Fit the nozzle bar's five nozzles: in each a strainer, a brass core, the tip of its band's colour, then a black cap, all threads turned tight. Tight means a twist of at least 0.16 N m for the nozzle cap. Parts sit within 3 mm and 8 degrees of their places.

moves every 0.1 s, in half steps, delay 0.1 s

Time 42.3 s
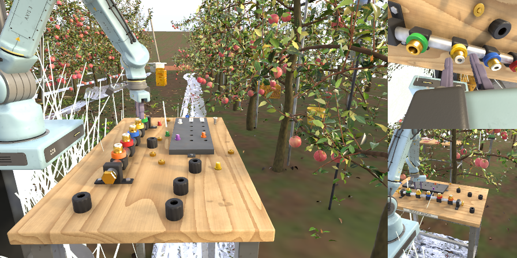C518 R450557470500600500547500412030e408442439

R584500558500486500500
R599508566500482500500
R604510569500480500500
R605510571500478500500
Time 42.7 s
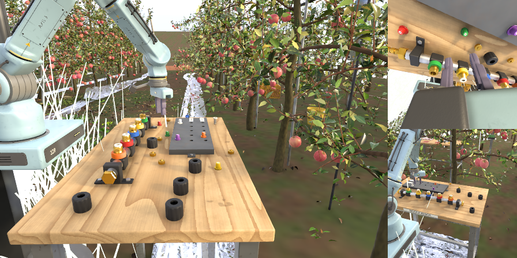C518 R468557482499600500557501418030e419450443

R605512571500476500500
R605512571499476498500e566580545
R602512570499476498500
R596512563500478500500
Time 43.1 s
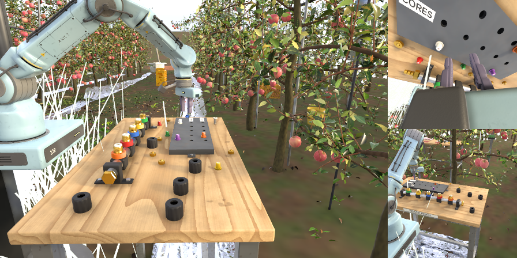C518 R491560497499600500570500429030e434466452

R586512558500482500500
R576510550501486498500
R568510545501488498500
R560510539499490498500
